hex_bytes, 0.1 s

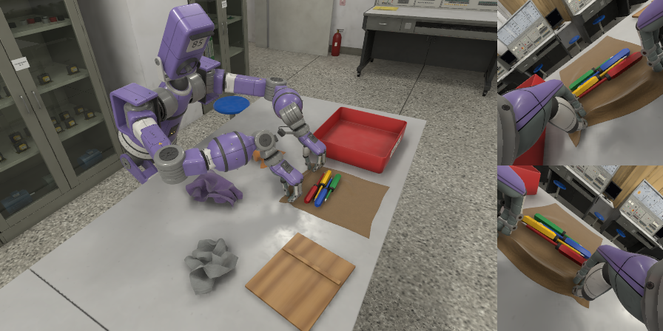R 118 727 830, 0 100 0, 85 0 -53, 4, tips 15 34 125, 21 53 126, 4 54 125, -12 54 122. L 215 728 983, 0 100 0, -85 0 53, 3, tips 15 -37 125, 21 -57 125, 4 -55 126, -12 -54 122. Base. Camera 1543, -2 59 81, 100 4 0

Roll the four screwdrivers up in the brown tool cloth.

7FE80A801800800800FF58008158008007F37FD8007ED8018007EC8017FF7F27FF800800800FF88007EA80180081380180081380080081A801800800800
